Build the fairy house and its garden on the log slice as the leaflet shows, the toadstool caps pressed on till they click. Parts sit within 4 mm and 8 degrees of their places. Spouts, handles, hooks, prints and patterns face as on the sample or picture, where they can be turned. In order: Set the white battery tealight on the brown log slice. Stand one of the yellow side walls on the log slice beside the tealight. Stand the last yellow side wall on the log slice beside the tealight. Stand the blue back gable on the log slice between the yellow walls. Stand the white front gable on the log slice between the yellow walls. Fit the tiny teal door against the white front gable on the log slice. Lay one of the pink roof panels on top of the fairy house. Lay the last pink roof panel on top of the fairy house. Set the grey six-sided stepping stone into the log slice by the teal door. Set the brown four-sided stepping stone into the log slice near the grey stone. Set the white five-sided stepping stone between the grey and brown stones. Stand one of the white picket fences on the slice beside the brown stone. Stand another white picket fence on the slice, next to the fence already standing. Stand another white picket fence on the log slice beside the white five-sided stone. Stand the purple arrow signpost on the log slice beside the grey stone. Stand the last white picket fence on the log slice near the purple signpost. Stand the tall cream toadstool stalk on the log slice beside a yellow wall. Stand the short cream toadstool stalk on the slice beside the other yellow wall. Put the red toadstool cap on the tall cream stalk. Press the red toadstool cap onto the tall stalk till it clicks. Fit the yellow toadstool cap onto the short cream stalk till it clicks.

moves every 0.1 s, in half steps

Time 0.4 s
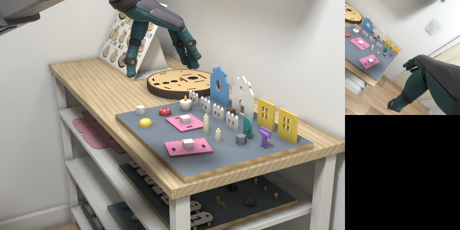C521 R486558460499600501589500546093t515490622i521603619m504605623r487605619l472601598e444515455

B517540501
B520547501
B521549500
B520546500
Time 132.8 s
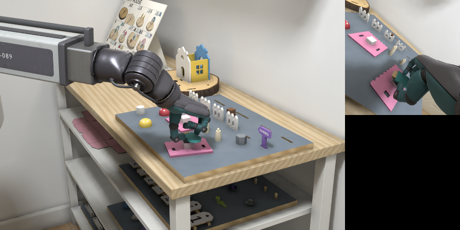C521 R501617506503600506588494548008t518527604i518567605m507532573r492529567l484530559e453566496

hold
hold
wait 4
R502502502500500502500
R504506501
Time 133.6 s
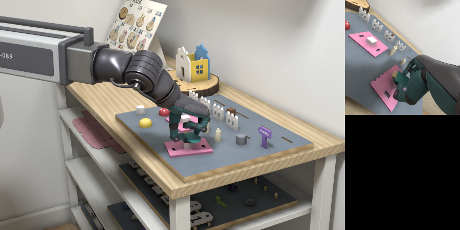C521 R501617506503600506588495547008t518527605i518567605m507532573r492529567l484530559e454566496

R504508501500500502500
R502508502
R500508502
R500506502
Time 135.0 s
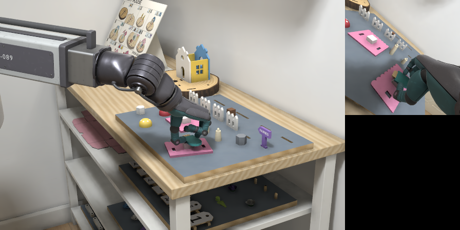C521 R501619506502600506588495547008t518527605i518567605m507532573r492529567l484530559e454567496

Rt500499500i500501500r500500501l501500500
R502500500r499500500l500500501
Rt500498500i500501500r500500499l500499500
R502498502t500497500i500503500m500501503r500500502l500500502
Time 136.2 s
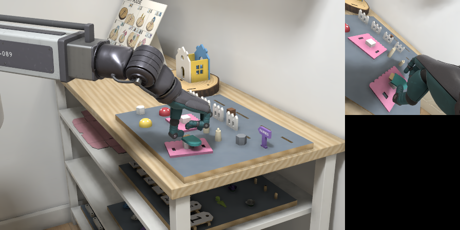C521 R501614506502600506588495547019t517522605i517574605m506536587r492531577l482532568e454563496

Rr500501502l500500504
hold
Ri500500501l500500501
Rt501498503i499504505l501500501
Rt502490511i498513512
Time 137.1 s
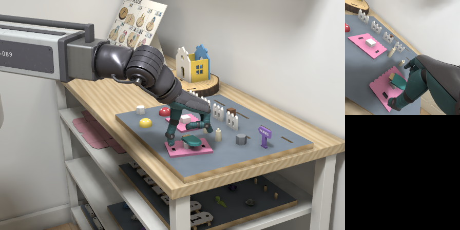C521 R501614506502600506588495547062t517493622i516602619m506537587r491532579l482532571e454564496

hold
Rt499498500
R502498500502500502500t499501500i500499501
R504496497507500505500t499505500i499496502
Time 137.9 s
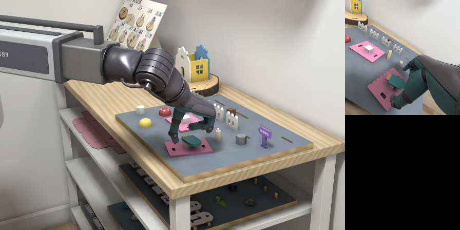C521 R502613504493598520588496548048t515502622i516593621m506537587r491532579l482532571e460563488

R510498486530498517500t500510500i500494501
R512498486530498519500t500509500i500493501
R512500486530498519500t500507500i500491501
R512500486530498519500t500505500i500491500
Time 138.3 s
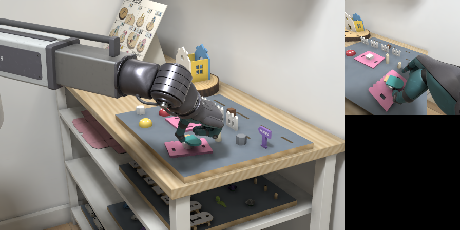C521 R504612502480588542588497548032t515513622i516584623m506537587r491532579l482532571e469567476

R510500486530500517500t500504500i500495500
R510502486530500517500t500504500i500497500
R510504486528498519500t500497500i500498500
R512504486528498519500t500500499i500492500m500499497r500499497l501500498
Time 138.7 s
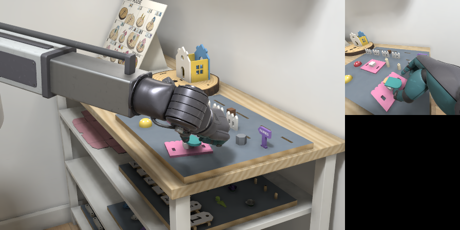C521 R505611499466571562587499549026t515516622i516577623m506537587r491532579l482532571e477574465

R510504488528498517500t500498500i499498500m500499500r500500499l500501500
R505510495523500512500t500503500
R501514504516500509500m500500501
R496514511t500503500
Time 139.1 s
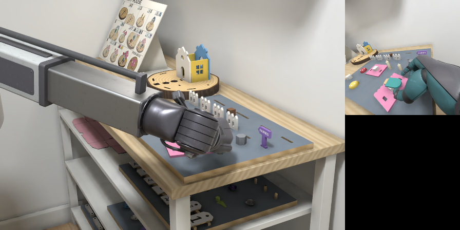C521 R506613498460557572587499549023t515518622i515575623m506536587r491532578l482532570e481582460

R496510513502500502500
hold
R501502504
hold
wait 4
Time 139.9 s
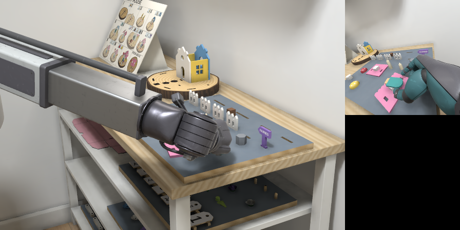C521 R505614500460557572587499549022t515519622i515575623m506536587r491532578l482533570e481583461

R498504509
R493510516498500500500
R491512518
R493512516
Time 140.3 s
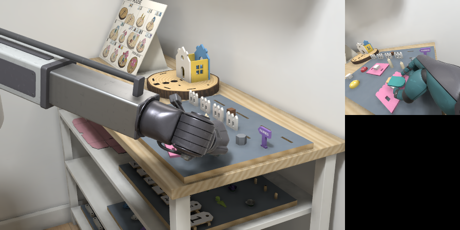C521 R504616502460557572587500549022t515519622i515575623m506536587r491532578l482533570e479585463

R496508513
R498504509
hold
hold
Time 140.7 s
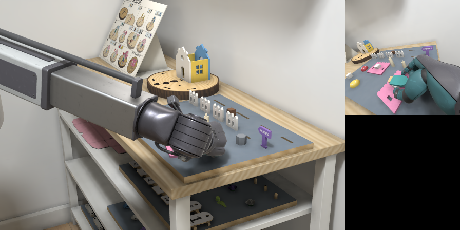C521 R503617504460557572587500549022t515519622i515575623m506536587r491532578l482533570e478586465

R502500502
hold
Rt500501500i500496500
Rt500504500i500492500
Rt500508500i500492500
Rt499510500i500493499
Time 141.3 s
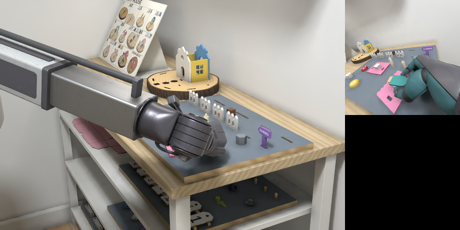C521 R503617504460557572587500549017t515521622i515570623m506536587r491532578l482533570e478586465

Rt500511500i501494499
Rt500501499
Rt501506497i501489498m500499497r500499497l501499498
Rt501511496i502484497m500498496r500499496l502499496
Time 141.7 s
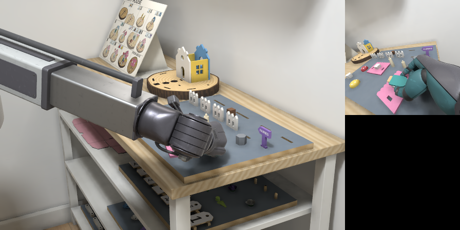C521 R503617504460557572587500549013t515524622i515568623m506536587r491532578l482532570e478586465

Rt502513496m500498496r500499496
Rm500498496r500499496l502499496
Ri502487497m501498496r500499496l501499496
Rm501499496r500499496l501499496
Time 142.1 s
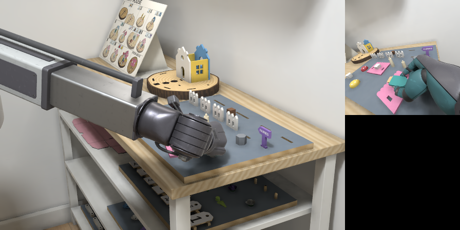C521 R503617504460557572587500549010t516524622i515566623m507533580r492530573l483531564e478586465

Rm500499496r500499496l501500496
Rm500499496r500499496l501500496
R500496502m500499496r500499496
R500490502m500499496r500499496l500500498
R500486502m500500496r500500496l500500498
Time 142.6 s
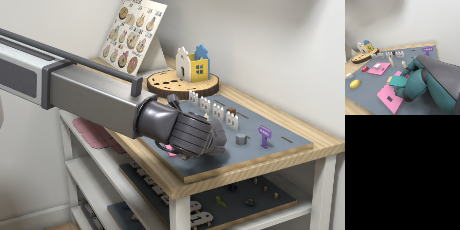C521 R503616504460558572587500549010t516524622i515566623m507532575r492529568l484530559e478585465

R502486502
hold
R500498502m500500497r500500497l500501500
hold
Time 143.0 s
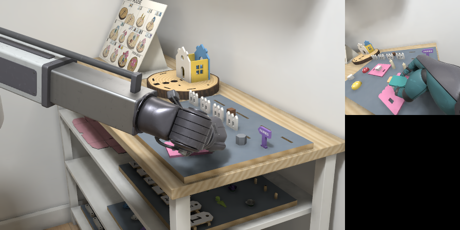C521 R503614504460558572587500549010t516524622i515566623m507532572r492529565l483531557e478583465

hold
R504486501498500500500
R507472505494502503500
R514472510487506508500
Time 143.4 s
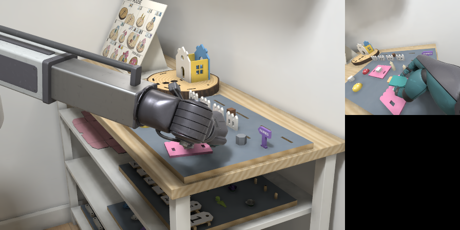C521 R504610504460559570588503548010t516524622i515566623m507532570r492529564l483531556e479580465

R521478512480510514500
R521484512475512517500
R519488513473512517500
R521490514471514518500
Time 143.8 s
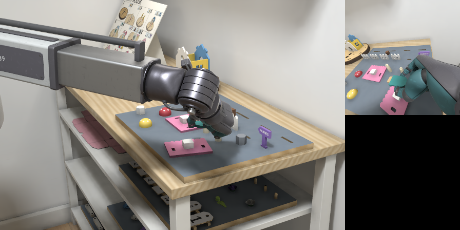C521 R508608506458567562590523537010t516524622i515566623m507532570r492529564l483531556e482569472

R521492514471516518500
R521492514472514515500
R521492512472514515500
R521492512470516514500
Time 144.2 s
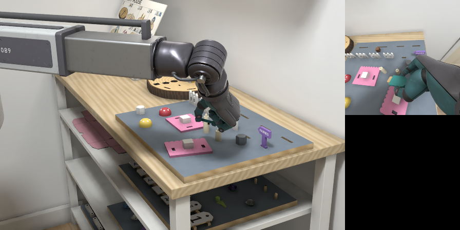C521 R512606508456573553589539522010t516524622i515566623m507532570r492529564l483531557e486560482

R521494514470516514500
R521494514472516513500
R521496514472516511500
R521494514470516512500
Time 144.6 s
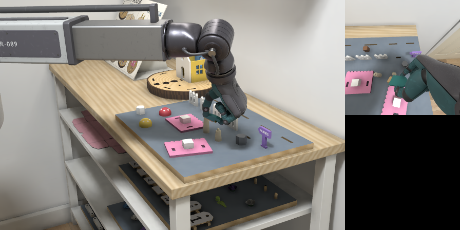C521 R516605511454579541586550501010t516524622i515566623m507532570r492529564l483531557e491553494

R521496514470516512500
R521496514471518509500
R521496514471518509500
R521498514469518510500
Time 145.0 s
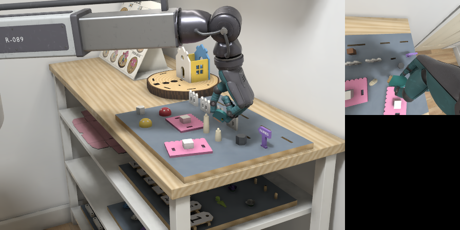C521 R521604513452583528580555475010t516524622i515566623m507532570r492529564l483531557e496549506

R521498514469518508500
R521498514471518508500
R521498514471518506500
R521500514469518506500
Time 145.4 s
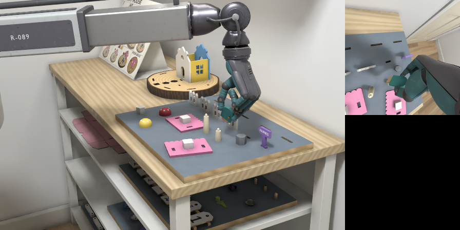C521 R526604516450586515572550451010t516524622i515566623m507532570r492529564l483531557e503547519

R521500514469518506500
R521500514470518504500
R521502514470518504500
R521502514470518504500
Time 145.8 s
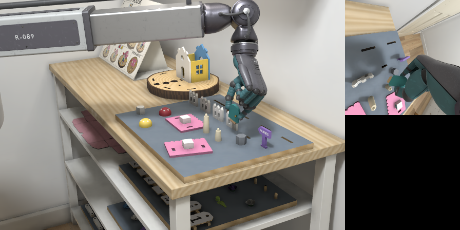C521 R530604518449586502562538431010t516524622i515566623m507532570r492529564l483531557e510549532

R521502514470518502500
R521502514470518502500
R521504512469518500500
R521508512469518500500
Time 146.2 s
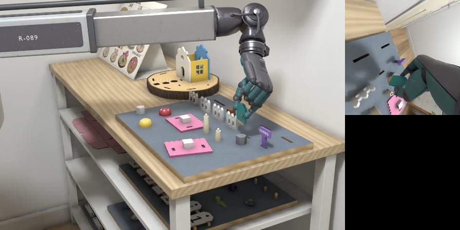C521 R535605520448585489551520416010t516524622i515566623m507532570r492529564l483531557e518553544

R521510514471516499500
R521520512477514498500
R516532511484508499500
R509528504
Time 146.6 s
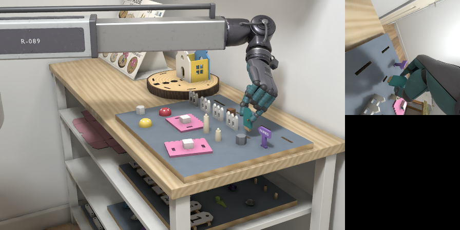C521 R539610523448583480543506410010t516524622i515566623m507532570r492529564l483531557e525562553

R502520502498502500500
R500510500
hold
hold
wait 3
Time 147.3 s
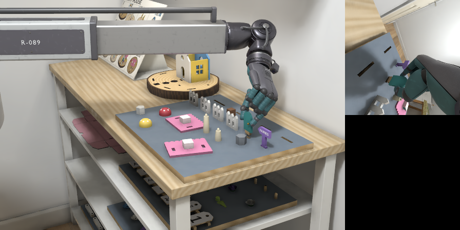C521 R539612523447583481543506410010t516524622i515566623m507532570r492529564l483531557e525564553

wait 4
R500500498498500502500
R502504500495500507500
R502506500493502507500
R502506500
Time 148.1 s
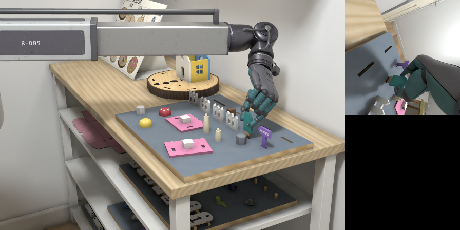C521 R539612522445581479542505410010t516524622i515566623m507532570r492529564l483531557e527566554

R500506500
R500506500
R500506502
R500508502
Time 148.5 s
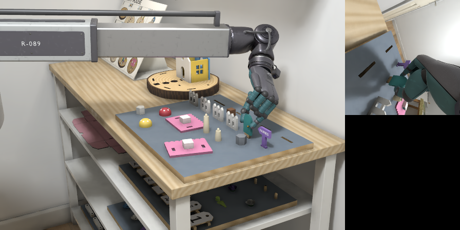C521 R539613522444580478542504409010t516524622i515566623m507532570r492529564l483531557e527567554

R500510500
R500510500
R500510500
R502510500
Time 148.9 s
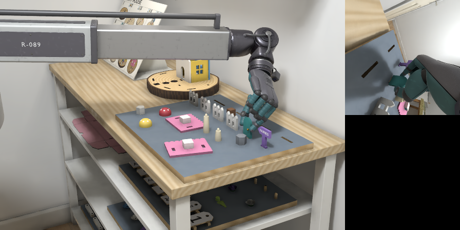C521 R538615522444580478542504409010t516524622i515566623m507532570r492529564l483531557e527569554

R502508500
R500500500
hold
hold
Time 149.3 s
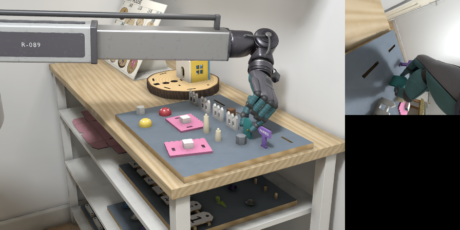C521 R538616522444580478542504409010t515523622i515565622m507532570r492529564l483531557e527570554

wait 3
Rt502512497i501491498
R502502500t500504499i500497499
Rt500499500i501500500r500500499
R500500500i500501500r500501500
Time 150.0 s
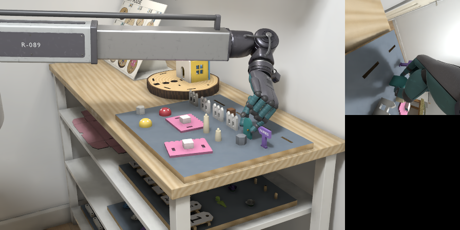C521 R539616522444580478542504409012t515522622i516567623m507532570r492529564l483531557e528570554

R500498500t500499500r499500500
R500496500t500499500i500501500r500499500
Rt500497500i500502500r500500499
R502494502t500496500i500503500r500500499
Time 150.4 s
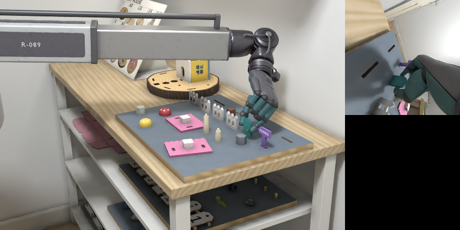C521 R538616522444580478542504409014t515521622i516568623m507532570r492528565l483531557e527569554

R511484504t500497500i499505500m500500503r500500502l500500502
R518472507t500499500i500505500m500501507r500499505l500500504
R511466506t500501500i500504500m500500508r499502509l500500509
R502466502i500503500m499503508r499502507l500500505
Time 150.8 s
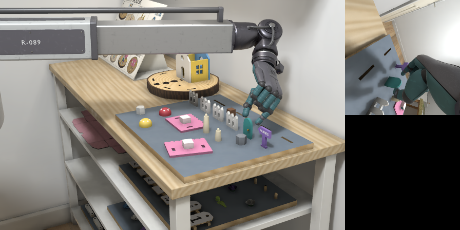C521 R541609523444580478542505409020t515519622i515574623m507532577r492529572l483531563e530565555

R498478500m499502505r500501504l500501508
R500494500m500501503r500501503l500501506
Rm500501503r500501503l500501506
Rm500501503r500501502l500501502
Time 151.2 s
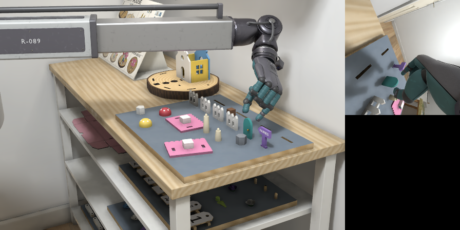C521 R541608523444580478542505409021t515519622i515576623m507534582r492531577l482532569e530562555

Rm500501503r500501501l500501502
Rm500501503
R500500500500498500500m500501503
R498496500504494499500m500501503
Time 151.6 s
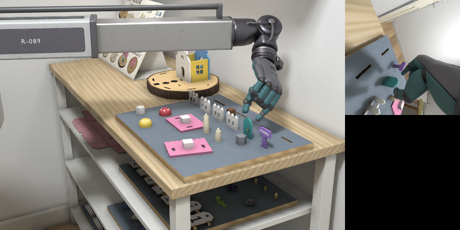C521 R541608523444580478543505410021t515519622i515576623m507535585r492532578l482532570e529562555

R496494499512488498500
R495494497517482495500
R495496497519476492500
R496496499521474492500
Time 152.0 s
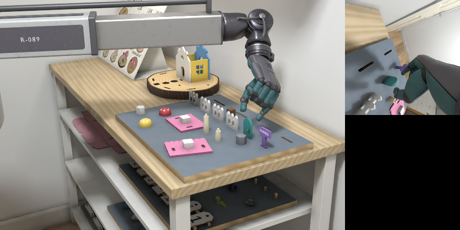C521 R540607523450584480554513417022t515519622i515576623m507536587r492532578l482532570e523558551

R494496499521472492500
R493498497521472492500
R495498497521472490500
R495498497519470490500
